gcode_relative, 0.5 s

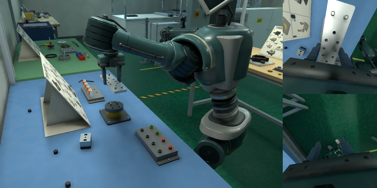R 523 -338 107, 1 1 -100, -50 -87 -1, 58. L 390 267 189, 0 1 -100, -42 -91 -1, 56. Base. Camera -315 909 556, 58 -70 -42, -77 -64 1

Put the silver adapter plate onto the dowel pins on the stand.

T2 G91 G1 X3.4 Y-7.7 Z-74.4 A-0.1 B0.0 C-0.2 S46.0
